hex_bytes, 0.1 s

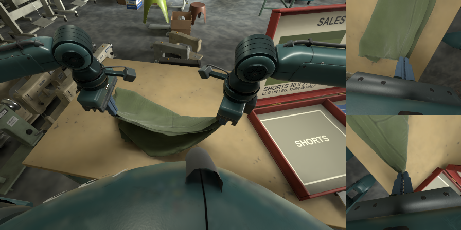R 145 358 265, 3 99 12, 43 -13 90, 4. L -180 359 302, 2 99 12, -12 12 -99, 2. Base. Head 8 52. Camera 554, 0 79 62, 100 0 0

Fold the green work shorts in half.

8068347857928137D9FFF7FD7B977A8897FF814FF2800800800800800
